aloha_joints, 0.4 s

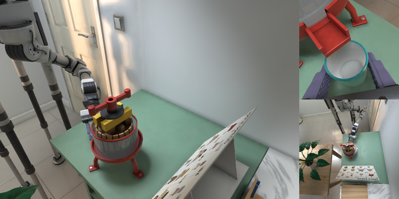R joints -104 57 118 138 127 46 6, 618 -40 44, 56 -55 -62, -70 -72 0, 56. Torso joints 645. Base. Camera 1121 -492 646, -40 73 -55, 89 46 -2
[-1.814, 0.998, 2.068, 2.411, 2.214, 0.805, 0.108, 0.51, 0.645, 0.000, 0.000, 0.000]

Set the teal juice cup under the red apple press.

[-1.812, 0.999, 2.068, 2.409, 2.212, 0.806, 0.109, 0.65, 0.645, 0.000, 0.000, 0.000]
